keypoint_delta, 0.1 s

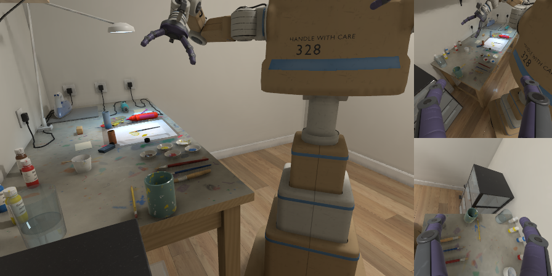R -112 18 783, -9 54 -83, -91 -39 -15, 126, tips 0 -74 146, 0 74 147. L 347 -68 581, -74 48 48, 56 4 83, 126, tips 0 75 146, 0 -74 147. Camera 1185, -2 35 94, 100 5 0

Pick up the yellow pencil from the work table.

R499502500t500506500i500493500 L500501501499499500500501499t500493500i500506500
